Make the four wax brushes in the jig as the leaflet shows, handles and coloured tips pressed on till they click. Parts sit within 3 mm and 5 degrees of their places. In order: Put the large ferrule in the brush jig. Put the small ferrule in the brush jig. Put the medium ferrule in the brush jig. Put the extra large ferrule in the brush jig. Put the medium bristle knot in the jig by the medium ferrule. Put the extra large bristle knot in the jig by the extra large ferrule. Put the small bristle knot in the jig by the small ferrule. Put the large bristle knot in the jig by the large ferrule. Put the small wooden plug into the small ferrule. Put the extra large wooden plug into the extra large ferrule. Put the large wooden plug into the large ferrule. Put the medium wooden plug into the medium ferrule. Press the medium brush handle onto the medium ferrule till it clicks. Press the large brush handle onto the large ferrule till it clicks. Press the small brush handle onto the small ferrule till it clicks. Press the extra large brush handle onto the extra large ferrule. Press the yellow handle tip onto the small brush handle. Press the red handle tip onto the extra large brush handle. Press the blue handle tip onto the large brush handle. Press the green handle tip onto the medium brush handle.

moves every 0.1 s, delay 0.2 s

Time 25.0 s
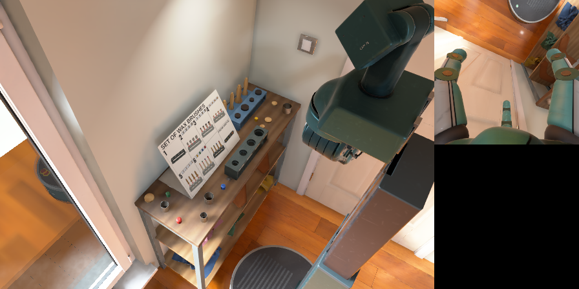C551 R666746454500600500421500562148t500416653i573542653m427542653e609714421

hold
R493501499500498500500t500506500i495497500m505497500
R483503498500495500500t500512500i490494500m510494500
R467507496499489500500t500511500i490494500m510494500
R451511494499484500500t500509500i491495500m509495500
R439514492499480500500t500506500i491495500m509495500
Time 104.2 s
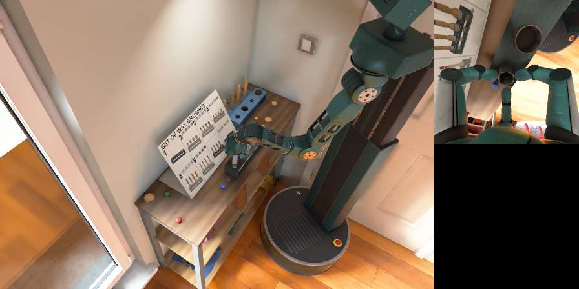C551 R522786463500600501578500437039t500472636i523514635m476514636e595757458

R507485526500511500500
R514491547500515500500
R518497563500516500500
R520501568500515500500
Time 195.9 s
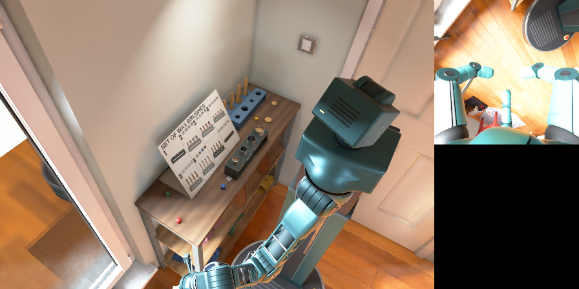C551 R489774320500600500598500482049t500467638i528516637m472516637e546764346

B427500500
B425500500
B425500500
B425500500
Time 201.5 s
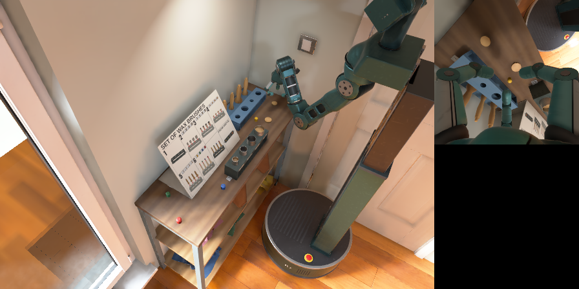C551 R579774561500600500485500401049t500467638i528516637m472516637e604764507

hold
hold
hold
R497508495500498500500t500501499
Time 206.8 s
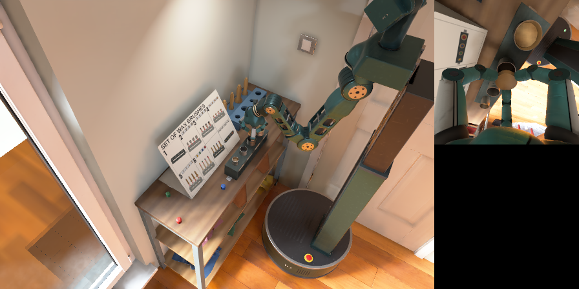C551 R542779494500600500583500444032t500475636i521512635m479512636e602769479

hold
R500501500
hold
hold
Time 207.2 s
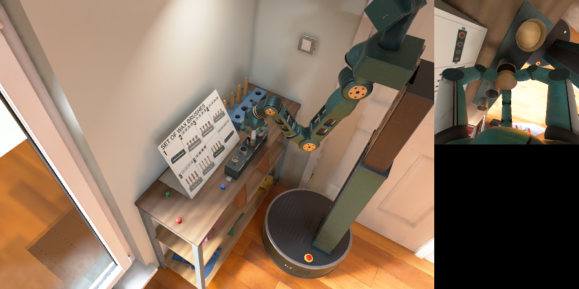C551 R542781494500600500583500445032t500475636i521512635m479512636e603770479

hold
R500507500
R500513500
R500514500
R500511500
R500507500
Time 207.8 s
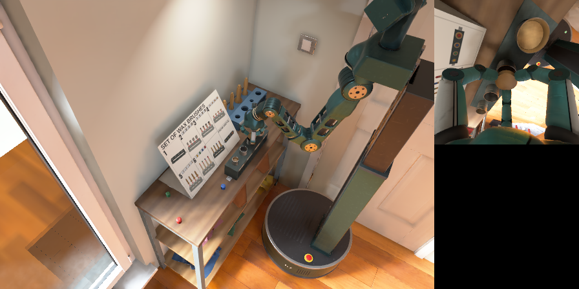C551 R542784494500600500583500445032t500475636i521512635m479512636e606770479

hold
hold
Rt500508495i490493494m511492493
hold
Ri490493494m511492493
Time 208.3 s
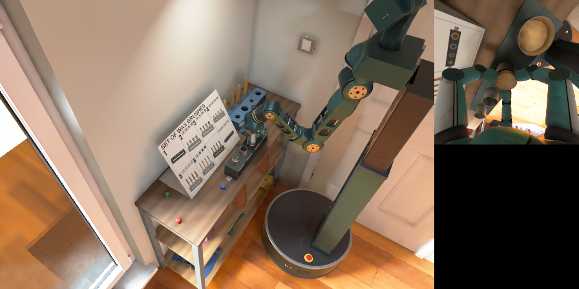C551 R542786494500600500583500445032t500475636i521512635m479512636e607771478

Rt500506497i492494496m509494495
Rt500502499i497498499m503498499
Rt500499500i501500500m499500500
Rt500499500
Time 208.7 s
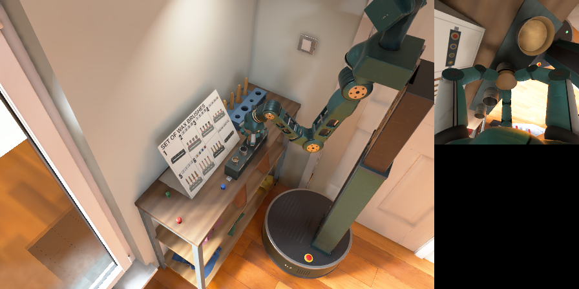C551 R542786494500600500583500445032t500475635i521512636m479512636e607771478

Rt500498500i501501500m499501500
Rt500498500i502501500m498501500
Rt500494501i505503500m495503500
Ri505503500m495503500
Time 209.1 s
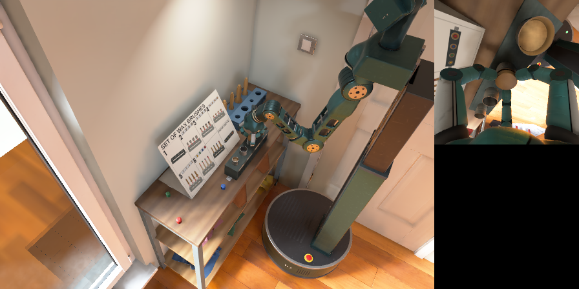C551 R542786494500600500583500445037t500472636i523513636m477513636e607771478

hold
Rt500499500
hold
hold
R501491501500502500500
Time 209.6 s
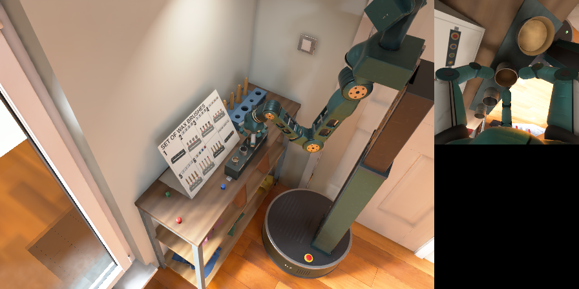C551 R542786494500600500583500445048t500467636i528516636m472516636e607771478

R503483506500505500500
R510482524500512500500
R519488544500519500500
R526496558500522500500
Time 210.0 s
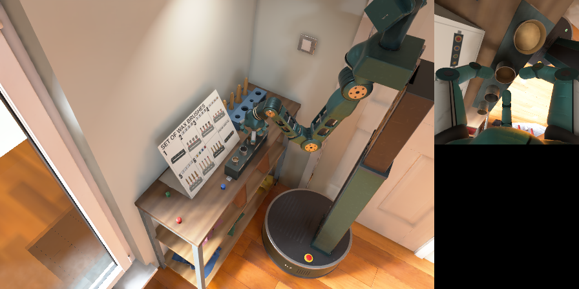C551 R544781497500600500579500438048t500467636i528516636m472516636e604770480

R529503564500522500500
R531507565500522500500
R531509565501523500500
R530513564501524499500
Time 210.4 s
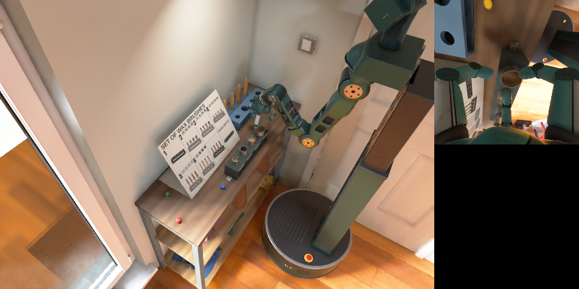C551 R556781522499600499556500417048t500467636i528516636m472516636e607770486

R529516564501524499500
R529519563501524499500
R529521564502524499500
R528521564502523500500
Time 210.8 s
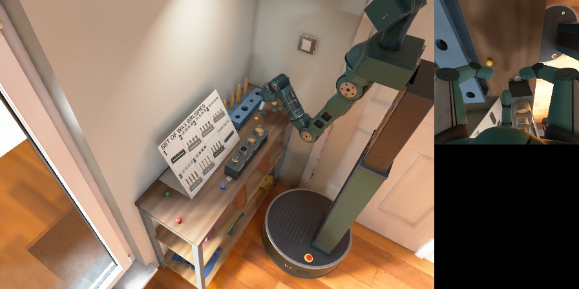C551 R568787548500600499525499403048t500467636i528516636m472516636e609769494

R527520562502523500500
R523519554501521500500
R519519545501519499500
R512516528501515500500
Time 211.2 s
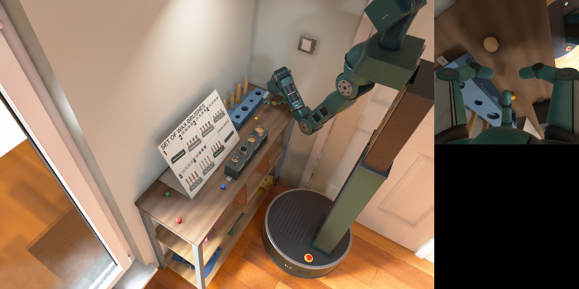C551 R579795572500600499493499400048t500467636i528516636m472516636e609766504

R505512514502511500500
R501507505502506500500
hold
hold
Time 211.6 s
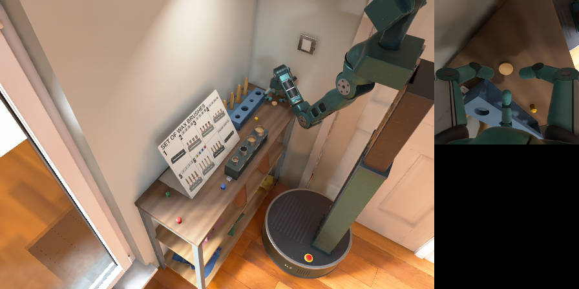C551 R583801580500600500477500403048t500467636i528516636m472516636e609765508

hold
R499508500
R499515500
R500520499
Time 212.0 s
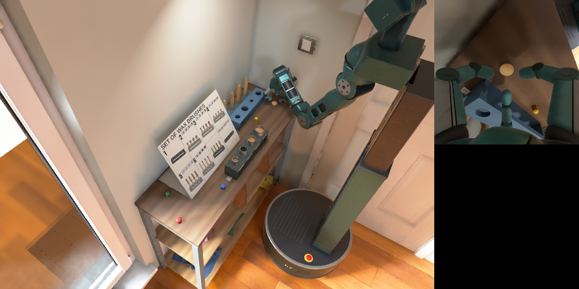C551 R583801580500600501476501403048t500467636i528516636m472516636e609765508

R500520499
R500518499
R500513500
R500506500500500500500
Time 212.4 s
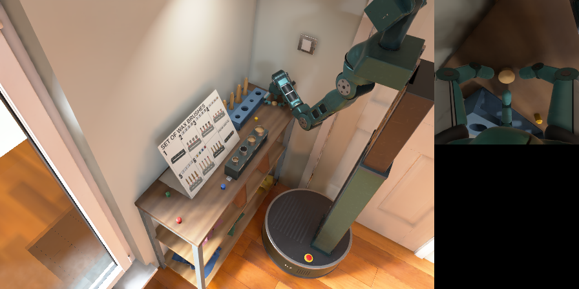C551 R583810580500600500476500403048t500467636i528516636m472516636e610766506

R500502500
Ri500500501
hold
Rt500503500i498499500m502499500
Rt500505500i496498500m504498500
Ri496498500
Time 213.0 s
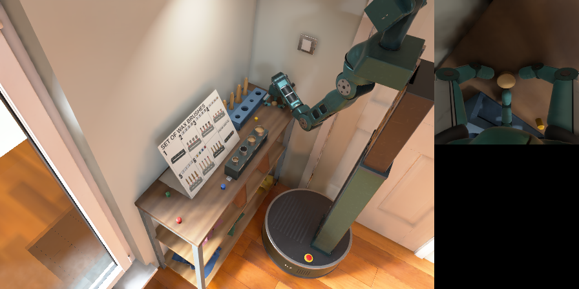C551 R583811580500600500476500403048t500468636i528516636m472516636e610766506

Rt500504500i496498500m504498500
Rt500505500i496498500m504498500
Ri496498500m504498500
Rt500503500i496498500m504498500
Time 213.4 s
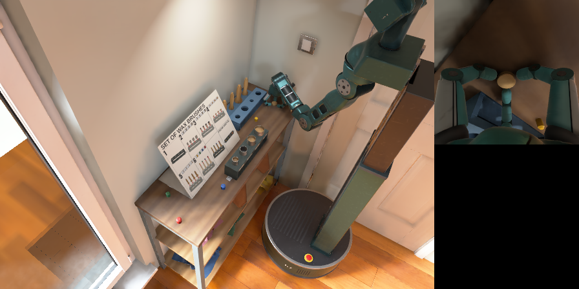C551 R583811580500600500476500403038t500473636i523514636m476514636e610766506

Rt500503500i496498500m504498500
Rt500503500i496498500m504498500
Rt500500499i498499499m502499499
Rt500503497i493496496m506496496
Rt500507495i489494492m511494492
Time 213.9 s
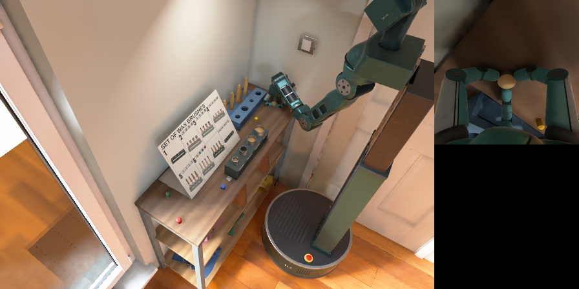C551 R583811580500600500477500403029t500477637i520511637m480511637e610766506

R500499500t500508495i488493492m512493492
R499492498500497500500m511494493
R497483494500493500500m510494494
R489476479500487500500
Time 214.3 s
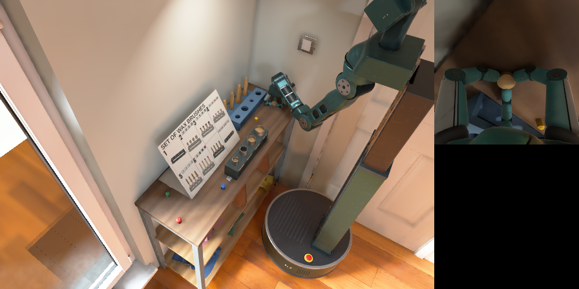C551 R583811580500600500477500403026t500478635i518510635m482510635e610766506

R479474463500481500500
R472474450499479500500
R470475444499480500500
R469475443499481500500
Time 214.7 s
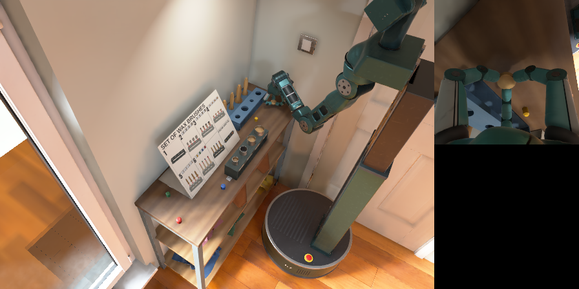C551 R577801570500600501497501400026t500478635i518511635m482510635e610768499

R469476443499481500500
R468476443498482500500
R468477442498482500500
R467478442498482501500
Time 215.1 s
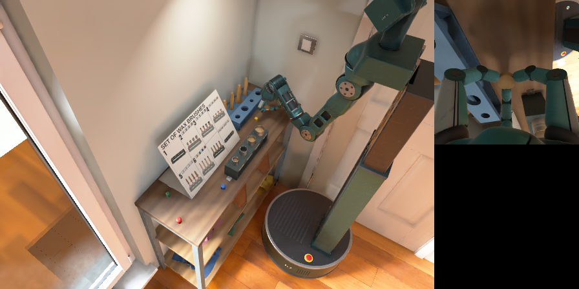C551 R566792550500600501521501402026t500478635i518511635m482510635e609770493

R468481440499482501500
R469485440499483500500
R469487438499483500500
R470489437499483500500
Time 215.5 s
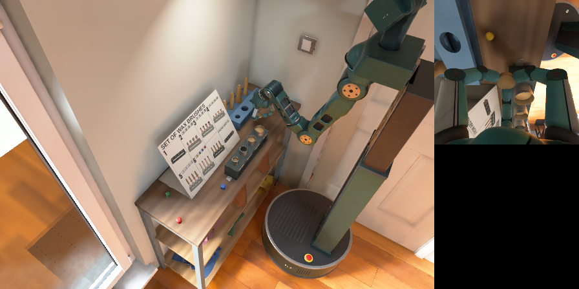C551 R551783523499600500547501412026t500478635i518511635m482510635e603769486

R472490437499484500500
R475492438499484500500
R477493441499485500500
R482497452499486500500
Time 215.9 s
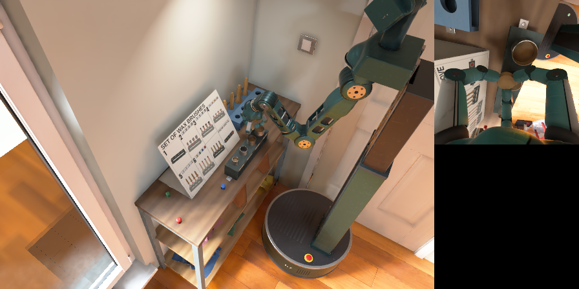C551 R539778498500600500566500425026t500478635i518511635m482510635e596767479

R487501464499488500500
R493505478499490500500
R496506489500492500500
R499507496500495500500i489492493m510493494
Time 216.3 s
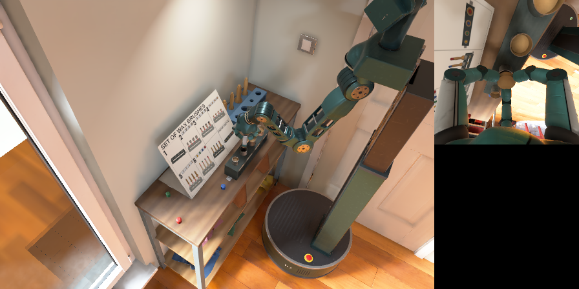C551 R532778480500600500579500439026t500478635i518511635m482510635e593766473

R500507499499498501500i489492493m510493494
Ri489492493m510493494
R500502500i489492493m510493494
R500500500500500500500i490492493m510493494
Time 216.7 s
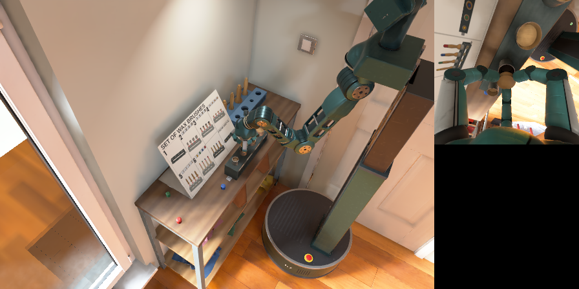C551 R532781478500600500583500444026t500478635i518511635m482510635e595767473

Ri490492493m510493494
Ri490492493m510493494
Ri490492493m510493494
R500501500i490492492m510493493
R500507500i490492492m510493493
R501512499t500507497i490492493m510493494
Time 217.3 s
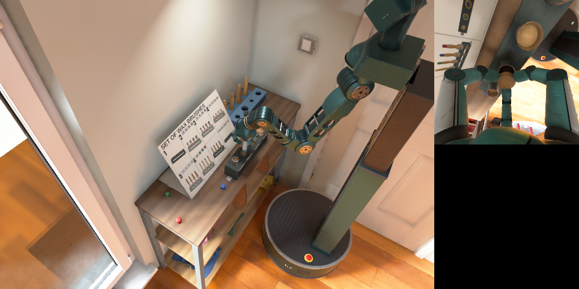C551 R532781478500600500583500444026t500478635i518511635m482510635e595767473

R501514499i490492493m510493494
R501511499i490492493m510493494
R500507500t500507496i490492492m510493493
Ri490492492m510493493
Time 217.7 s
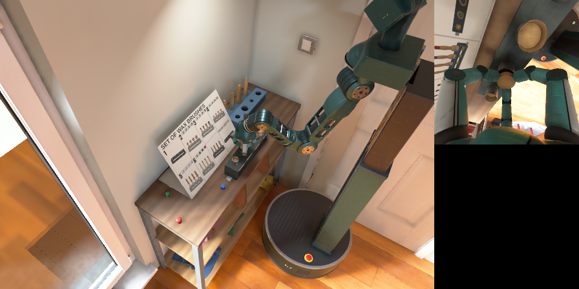C551 R532786478500600500583500444026t500478635i518511635m482510635e599768474

Ri490492492m510493493
Ri490492492m509493493
Ri490492493m509493494
Ri490492493m509493494
Rt500505498i492493495m507494496
Rt500502499i497498498m503498498
Rt500499500i501500500m499500500
Rt500499500
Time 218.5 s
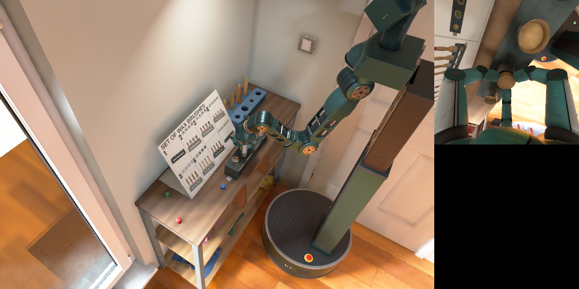C551 R532786478500600500583500444027t500477636i518511635m482510635e599768474

Rt500498500i501501500m499501500
Rt500498499i502501499m498501499
Rt500494501i505503500m495503500
Rt500495500m495503500
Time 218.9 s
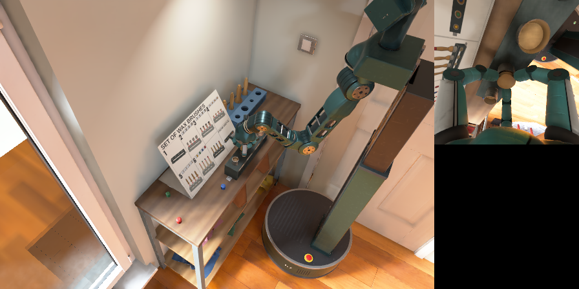C551 R532786478500600500583500444031t500475636i520512636m480511636e599768474

Rt500497501m496502501
Ri502501501
Rm499501501
hold
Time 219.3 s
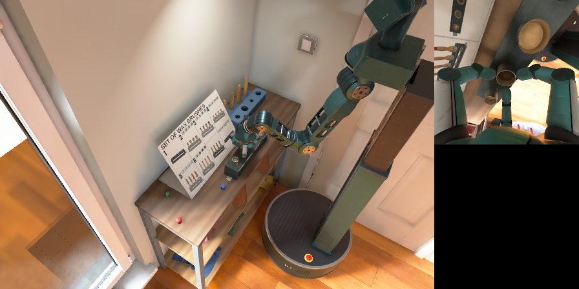C551 R532786478500600500583500444042t500470637i525515636m475514636e599768474

hold
R500493500
R500487500
R500489500
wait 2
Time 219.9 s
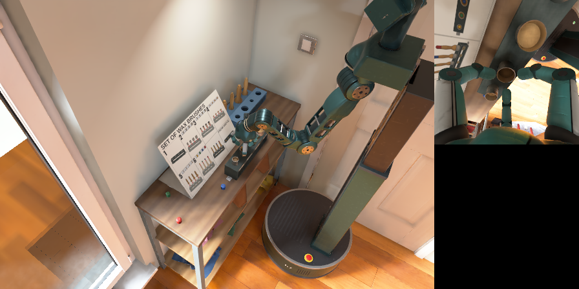C551 R532783478500600500583500444042t500470637i525515637m475515636e598768473

R500500500
hold
Rt500494506i506503506m494503506
Rt500480514i520512515m480512515
Rt500461516i532518516m468519516
Rt500457509i536521509m463521509
Ri525515502
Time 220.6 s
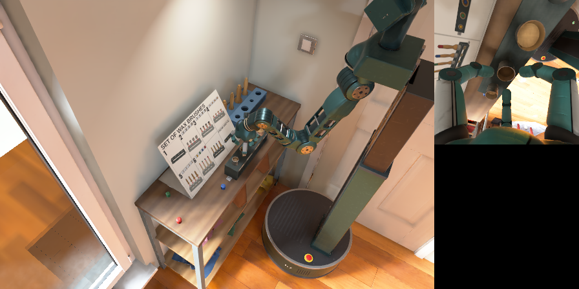C551 R532783478500600500583500444070t500457647i538522648m462522648e597768473

Rt500483499i517510499m483510499
Rt500492499
hold
hold
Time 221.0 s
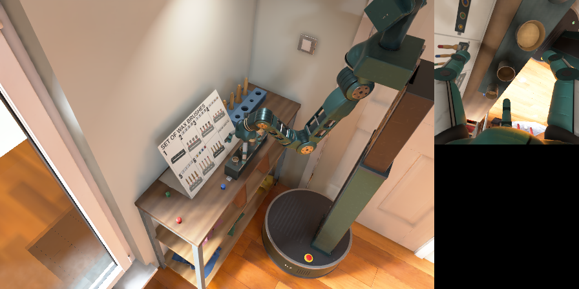C551 R532783478500600500583500444148t500418653i571541653m429541653e597768473

R502496509500502500500t500506500i498499500m503498500
R505492519500505500500t500514500i493496500m508496500
R507489531500508500500i490494500m510494500
R506488539500510500500t500509499i491495499m509495499
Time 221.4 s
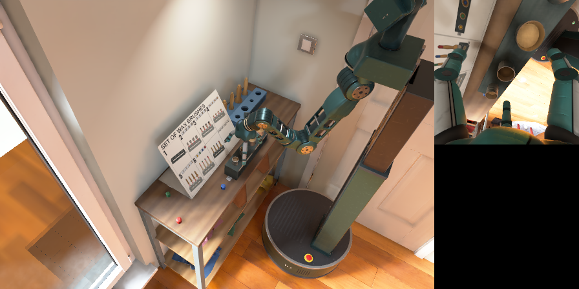C551 R533782480500600500582500443147t500419653i572541653m429541653e597767475

R505489545499511500500t500505499i491495499m509495499
R503491546500512500500t500504500i491495500m509495500
R503493546500512499500t500504500i490494500m510494500
R502494546501512499500t500506500i490494500m510494500
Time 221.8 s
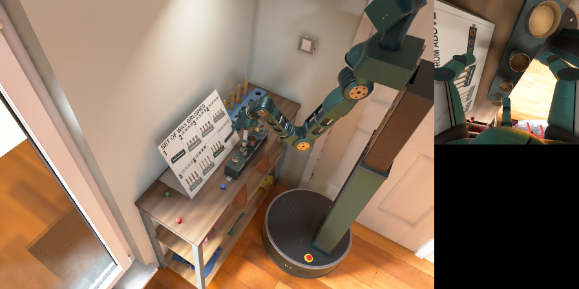C551 R535778494499600499574500433122t500431652i560535653m440535653e595767479

R501494547501511500500t500507500i490494500m510494500
R502495546501511500500t500508500i490494500m510494500
R502495546501511500500t500508500i490494500m510494500
R502496546501511500500t500508500i490494500m510494500
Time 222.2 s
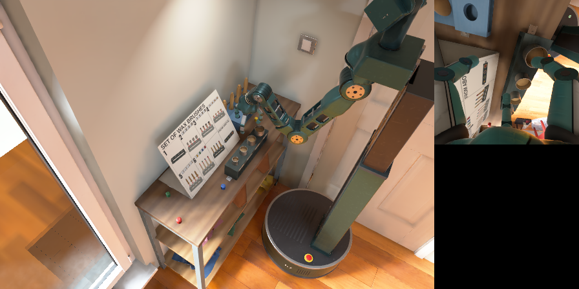C551 R536775515500600499561499420096t500439652i547527653m453527653e590764489

R502496547501511500500t500508500i490494500m510494500
R503496547501511500500t500509500i490494500m511494500
R503496546501511500500t500512500i489494500m511494500
R503497546501511500500t500512500i489494500m510494500
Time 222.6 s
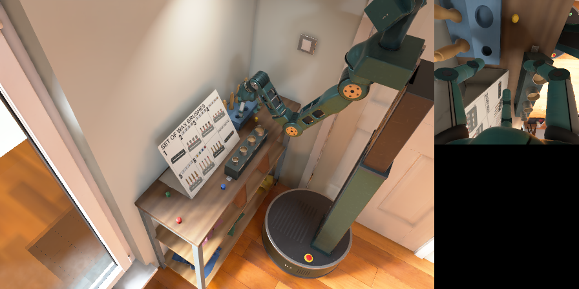C551 R537773532500600499549499413074t500448652i537521653m464521653e588761496

R502497546501511500500t500512500i495497500m505497500
R502496546501511500500t500512500i495497500m504498500
R502496546501511500500t500511500i498499500
R503496546501510500500t500502499i493496498m507496498
